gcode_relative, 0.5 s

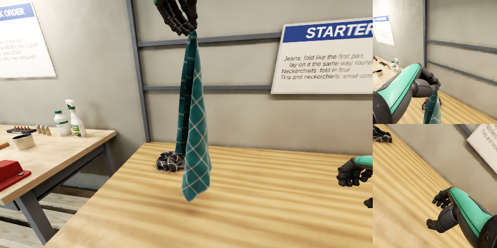R 503 -370 1017, 8 1 -100, 99 8 8, 45, tips 15 17 124, 21 77 125, 4 77 125, -13 77 122, -28 80 109. L 563 66 1435, 66 -31 -68, -63 -73 -28, 0, tips 15 -47 124, 23 -52 126, 4 -45 124, -13 -47 122, -27 -49 110. Base. Head 10 12. Camera 161 16 1317, 92 17 -35, 17 -99 -3

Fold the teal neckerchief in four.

T2 G91 G1 X-0.8 Y-16.6 Z1.0 A-11.9 B3.6 C7.0 S0.0
